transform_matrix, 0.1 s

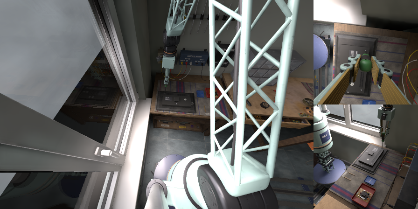R 713 196 244, 0 0 -100, 100 -2 0, 30. Camera 49 217 882, 54 5 -84, 9 -100 0
matrix: 0.022 1.000 0.002 0.713 1.000 -0.022 0.003 0.196 0.003 0.002 -1.000 0.244; gripper: 0.030

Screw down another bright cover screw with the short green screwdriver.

matrix: 0.378 0.926 0.003 0.713 0.926 -0.378 0.002 0.197 0.003 0.002 -1.000 0.242; gripper: 0.000
